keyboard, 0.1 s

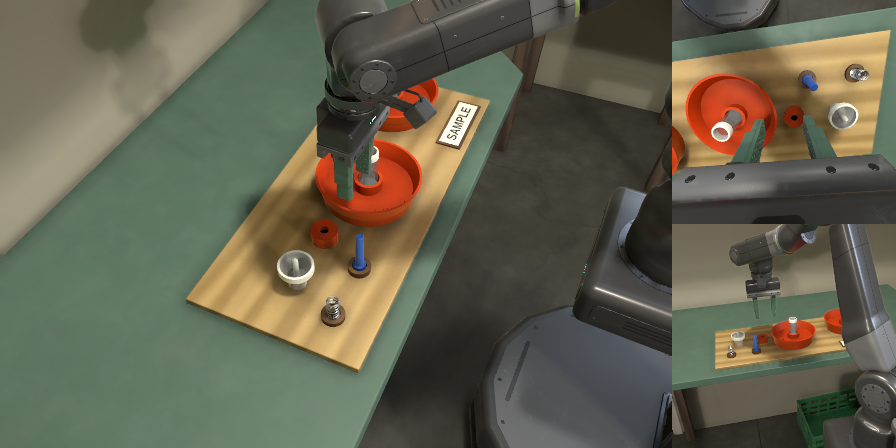R 14 579 596, 0 100 0, -46 1 -89, 45. Camera 721, -1 75 66, 100 2 0

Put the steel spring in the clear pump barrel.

> a5 f8 s22 x3
